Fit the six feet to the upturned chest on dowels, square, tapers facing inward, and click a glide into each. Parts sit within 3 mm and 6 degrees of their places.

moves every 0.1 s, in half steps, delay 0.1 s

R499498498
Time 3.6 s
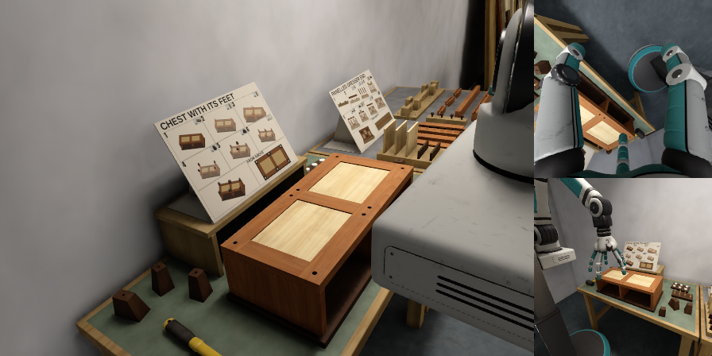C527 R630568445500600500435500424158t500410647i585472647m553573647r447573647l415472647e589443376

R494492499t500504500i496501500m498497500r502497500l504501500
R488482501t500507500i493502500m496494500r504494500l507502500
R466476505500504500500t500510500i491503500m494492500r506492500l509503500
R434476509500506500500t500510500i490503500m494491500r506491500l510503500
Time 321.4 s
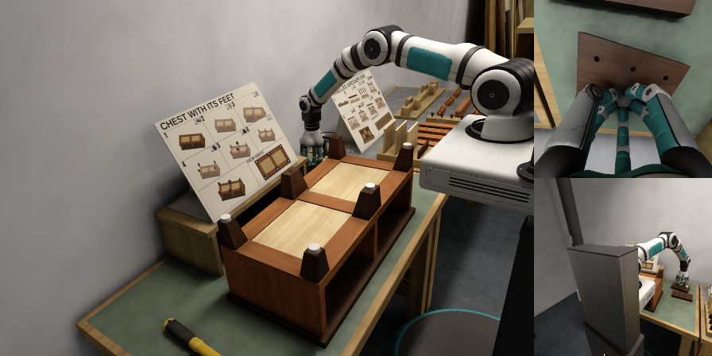C527 R527670605500600500401500488019t500483647i518494647m511515647r490514647l485495647e577550536

R503484498
R503476498r503496497
R502474499
R502476499
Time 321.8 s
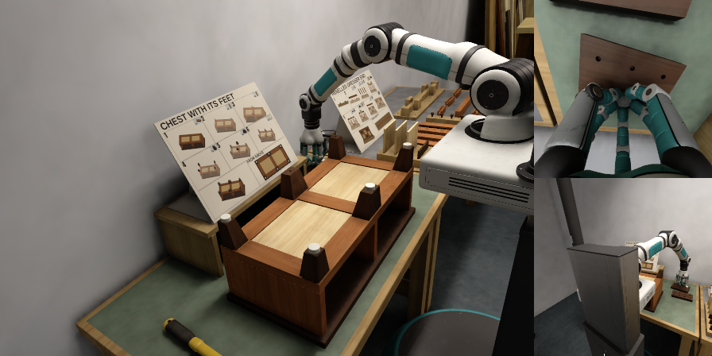C527 R528666605500600500401500488019t500483647i518494647m511515647r490514647l485495647e578547536

R502486499
R502494499
hold
hold
R502484499
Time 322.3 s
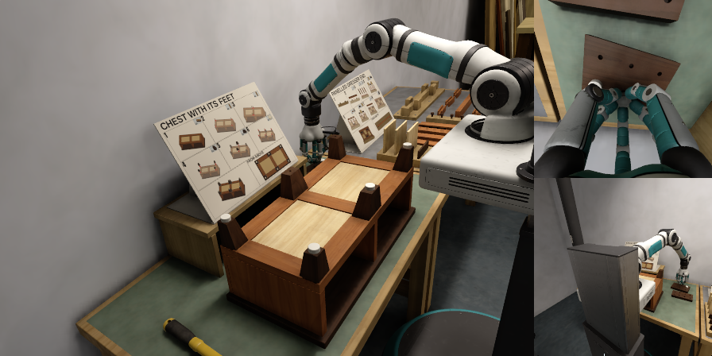C527 R528665604500600500401500488019t500483647i518494647m511515647r490514646l485495647e578546535

R499466496500498500500
R498438487500494500500
R497418472500490500500
R493404450500488500500
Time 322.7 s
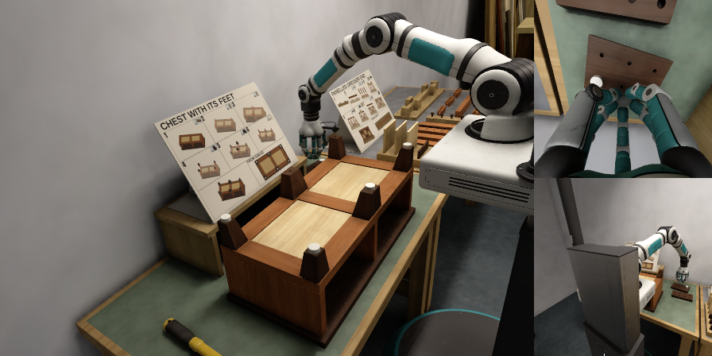C527 R527653602500600500401500483019t500483647i518494647m511515647r490514646l485495647e579536532

R491404432500486500500
R488410418499482498500
R488418408499480498500
R491426402499480498500t500504498m496494496r503497498
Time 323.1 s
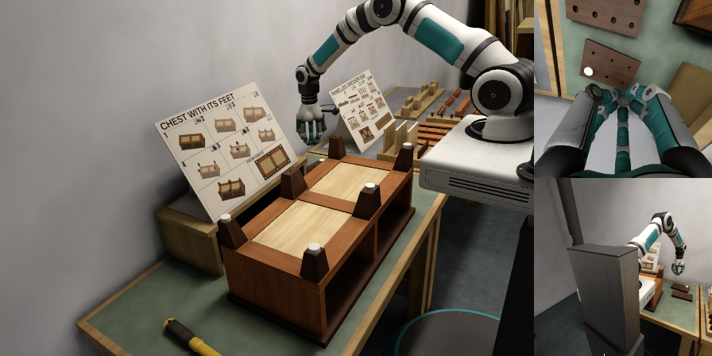C527 R525635587500600501404500473019t500483647i518494647m511515647r490514646l485495647e581516519

R492432396497480500500
R492438393498478501500
R492442390500478500500
R491446389499478498500
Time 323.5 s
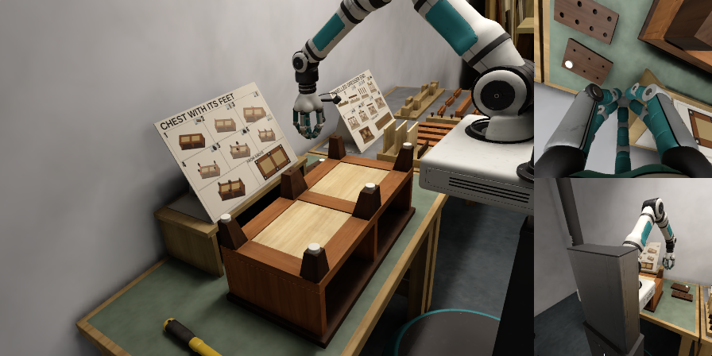C527 R522621564500600501409500458019t500483647i518494647m511515647r490514646l484495647e586500504

R490450387497476500500
R488454388497476500500
R487456387499478498500
R483458388499480498500
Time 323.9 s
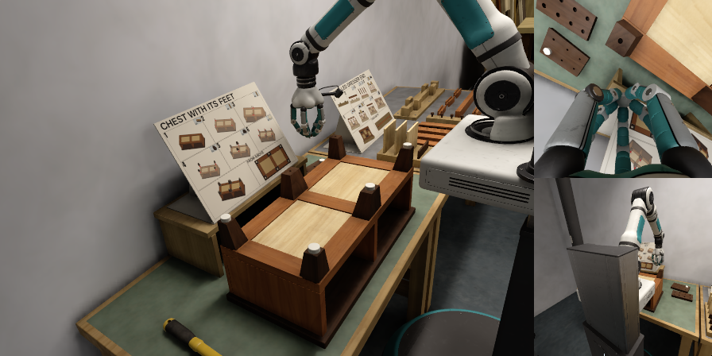C527 R519609536500600501419501441019t500483646i518494647m511515647r490514646l484495647e591491489

R478458388498480501500
R471460389498480501500
R464464389497482500500
R458472391499486498500
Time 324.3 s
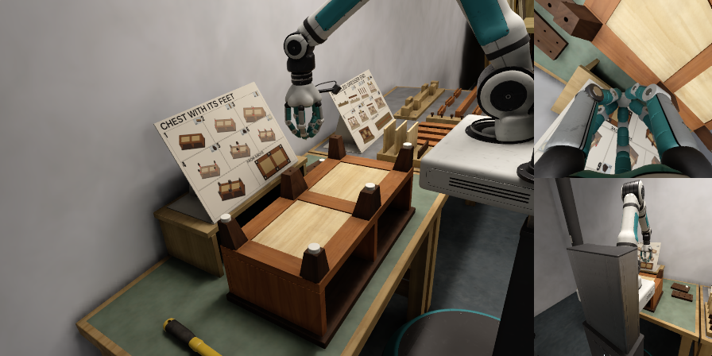C527 R514602514500600501428501431019t500483646i518494647m511515647r490514646l484495647e595487479

R454480399500488500500
R454494417498490501500
R463510438498494501500
R478524464
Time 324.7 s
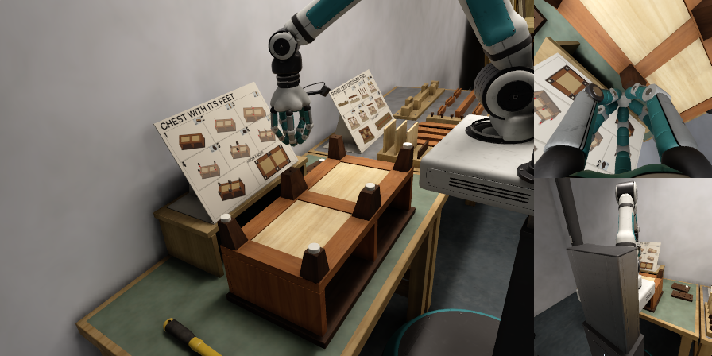C527 R504599494501600501434501425019t500483646i518494647m511515647r490514646l484495647e590489474

R491532484
R499526496498500501500
R503518500
R503512500
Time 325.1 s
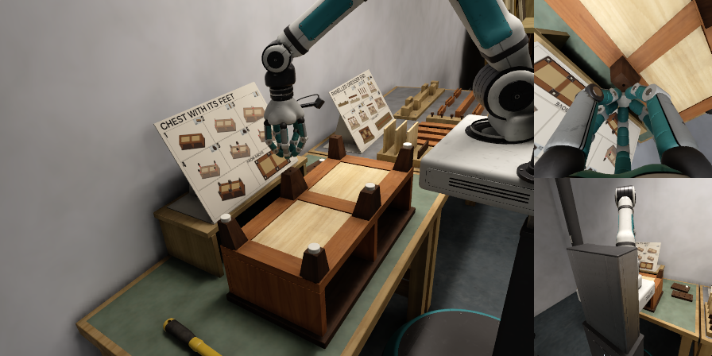C527 R501606490500600501434501425019t500483646i518494647m511515647r490514646l484495647e587490474

R503506500
R503502500
hold
hold
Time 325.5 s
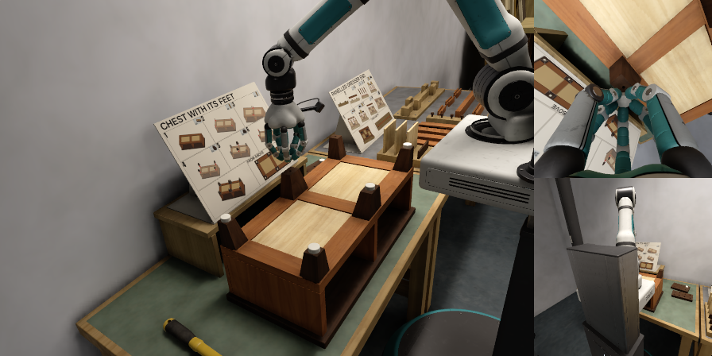C527 R501607490500600500434501425019t500483646i518494647m511515647r490514646l484495647e586491474

hold
hold
hold
R504498502
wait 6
R504508499
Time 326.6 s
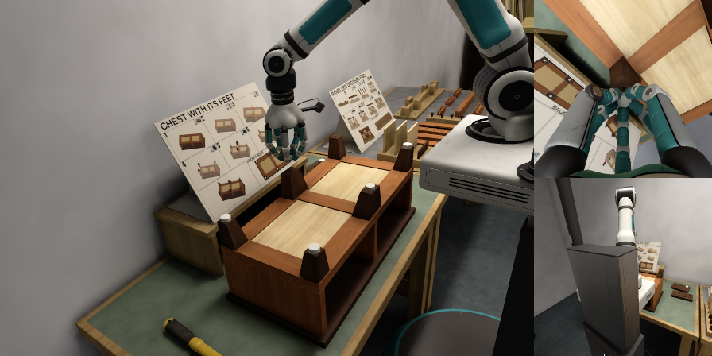C527 R501607491500600500434500425019t500483646i518494647m511515647r490514646l484495647e586491474

R504518499
R504522499
R503520500
R503514500t500505498i496502498l504502498
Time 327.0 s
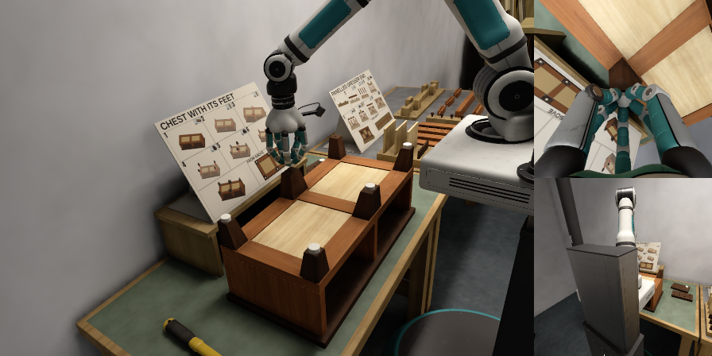C527 R501612490500600500434501425019t500483646i518494647m511515647r490514646l484495647e584492474

R503510500
R503506500
R503506500
R503506500
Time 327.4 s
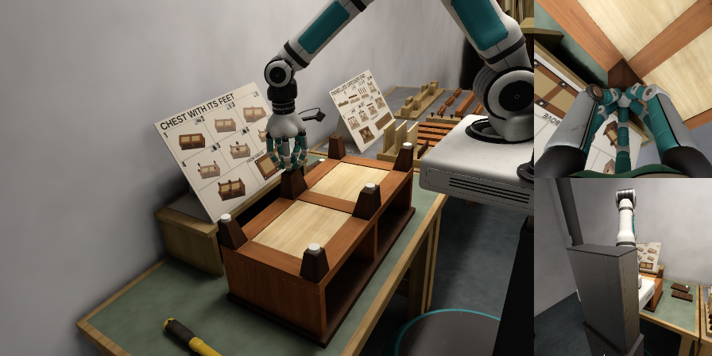C527 R501614490500600500434501425019t500483647i518495647m511515647r490514646l484495647e583493475

R503504500
hold
R503498500
hold
hold
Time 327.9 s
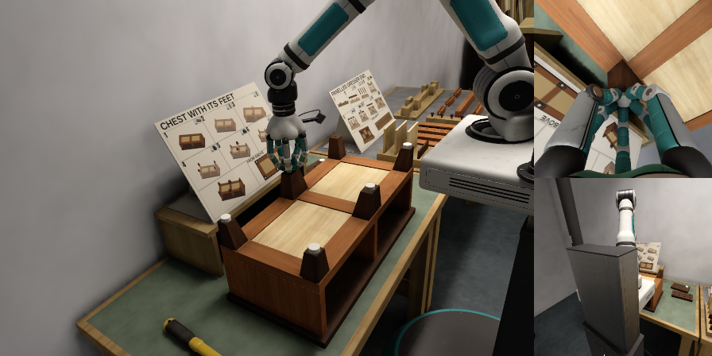C527 R501615490500600500434501425019t500483647i518495647m511515647r490514646l484495647e583493475

R503500500t500502499i498501499m498497498r501498499l502501499
R503504500t500499500i499500500m500499500r500499500l501500500
Ri501500500m500501500r500501500l499500500
R503498500t500499500i501500500m500501500r499501500
R504488499t500499500m500501500l498500500
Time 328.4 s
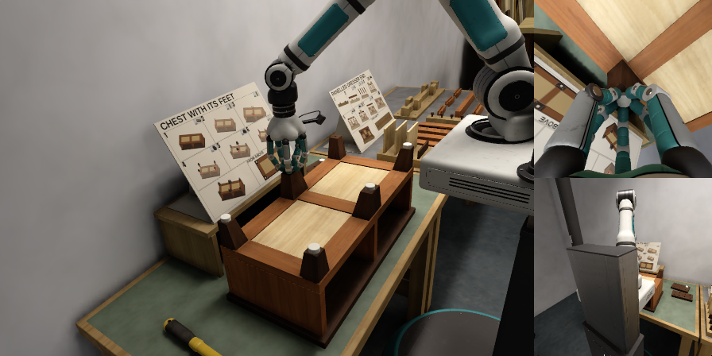C527 R501615490500600500434500425022t500482647i519494647m512516647r489515647l484495647e583493475

R504482499t500499500i501500500m501501500r499501500
R503484498t500496500i504499500m503503500r498503500l496499500
Rl496498500
R503498500i502499500m501502500l496498500
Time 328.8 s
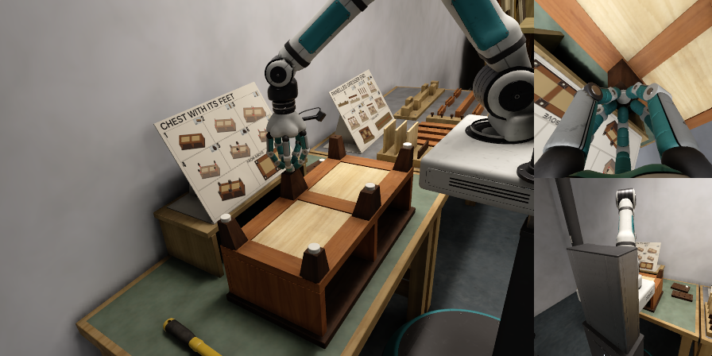C527 R502613490500600500434500425027t500479647i522494647m513518647r488517647l481494647e584492474

hold
Rt500503500i497500500m498498500r501498500l503501500
R504496499t500506500i494501500m497495500r503496500l506502500
Rm497495500
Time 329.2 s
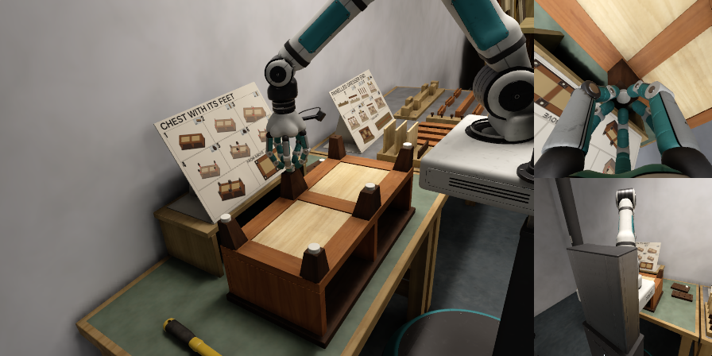C527 R502613490500600500434500425027t500479647i521493647m513518647r488517647l480494647e584492474

R503496500t500506499i494502499m497495499r503495499l507502499
Rt500505499i494502499m496495499r503495499
R503500500t500504498i494502497m497496497r503496497l506502497
R503502500t500509495i486505492m491488492r509489492l514504491
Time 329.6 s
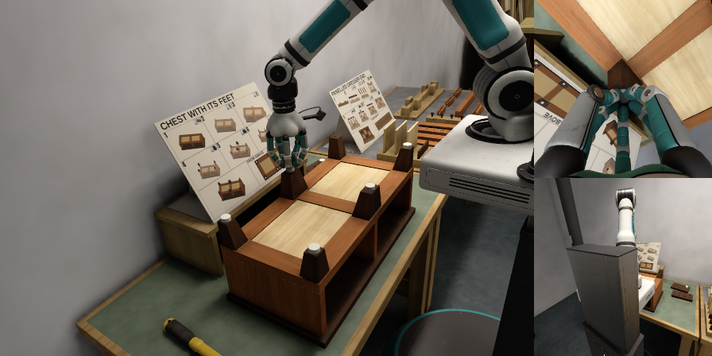C527 R502613490500600500434500425012t500487646i514495646m509512646r492511646l487496646e584492474

R503504500t500500501i499501501m499499501r501499501l500500501
R503508500t500500501i499501499m499499500r500499500l502500499
R503514500t500499500i499500500
R503524500t500499500i502499501m501502501r499501501l498499501
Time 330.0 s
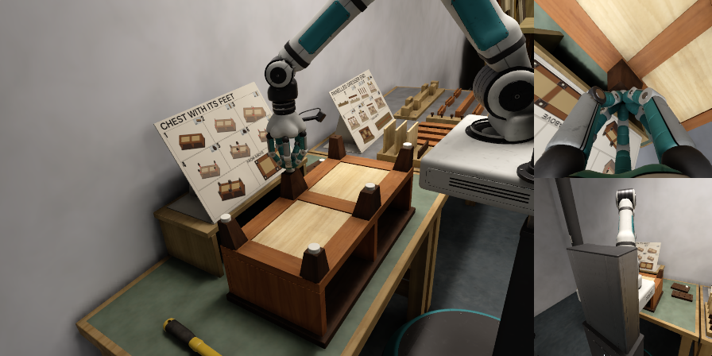C527 R501614490500600500434500425008t500488646i511496645m507509645r493510645l490496645e583492474

R503530500i501500502m500501502
R503534500t500500501r499501502l498500502
R503536500499500498500i502500503m501502503l497500503
R504538502r499502503
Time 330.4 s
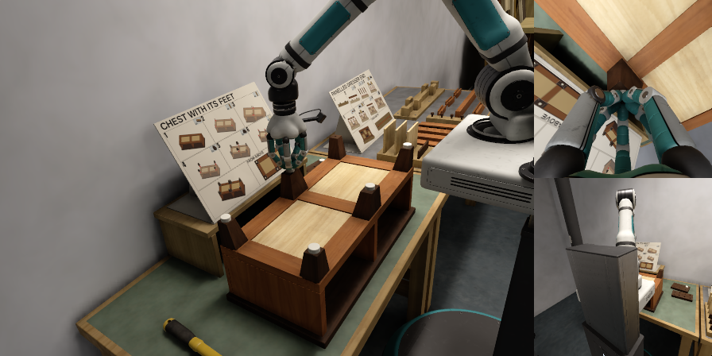C527 R501614490499600500434500425008t500487646i511495645m507508645r493509645l489496645e583493475

Rt500503499i499502500m499499500r502499500l501502500
Rt500507496i493503496m495494496r505494496l507503496
Rt500508496i491504495m494493495r506493495l509504495
Rt500506496i493503496m495495496r505494496l507503496
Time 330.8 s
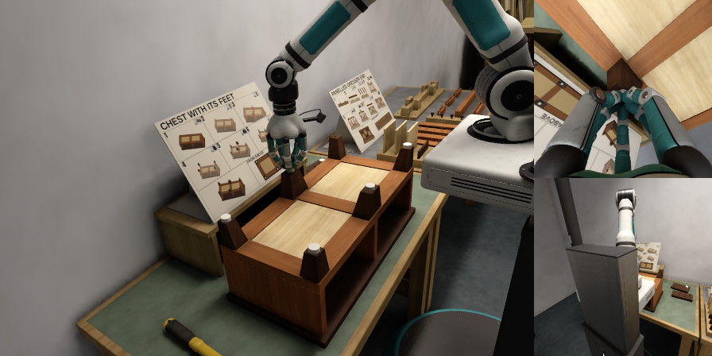C527 R501614490499600500434499425005t500488646i509496644m506507644r494509645l491496644e583493475

R506536501m495494496l507503496
R506526501t500507497i493503496r505493496
R506514501t500508497i493504496m495494496l507503496
R506504501t500502498i498502498m498499498r502497498l502501498
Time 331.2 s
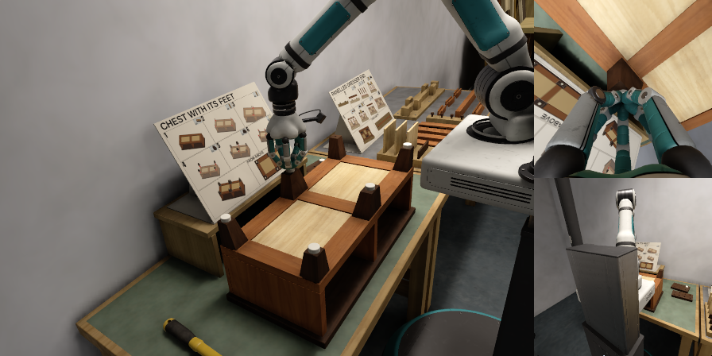C527 R501614490500600500434500425005t500488646i509496644m506508644r494509645l491497644e583493475

R506494501t500492500i509498501m505508501r495507501l491498501
R507482502t500485501i516496502m510514502r491513502l484495502
R506470508t500486501i515496502r491513502l484495502
R511464527500504500500t500491501m507509502
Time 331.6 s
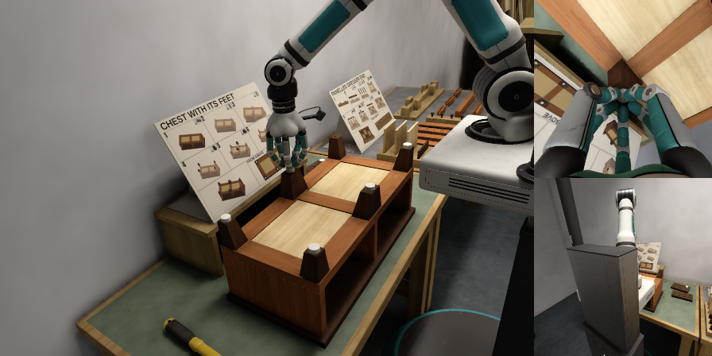C527 R502611491500600500434500425029t500476646i521493646m513518646r487518646l479493646e585492474

R517466552500508500500
R526478581500510500500
R532492601500514500500
R534502612500518500500
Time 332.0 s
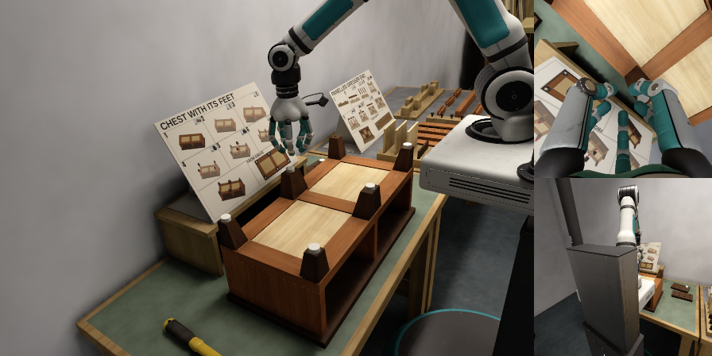C527 R507606510500600499427500431038t500473647i526492646m516522647r484522647l473491646e589490479

R536510613501518502500
R536516613501520502500
R536518613502522499500
R536520613502524499500
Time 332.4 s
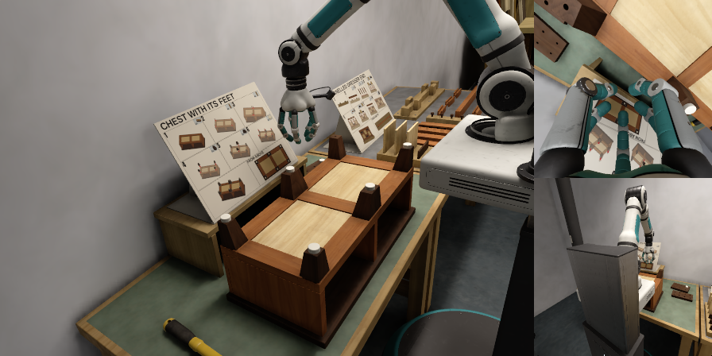C527 R514609533500600499419500442038t500473647i526492646m516522647r484522647l473491646e588493489

R536522613502524499500
R534524612501524502500
R534526612501524502500
R534528612503524500500
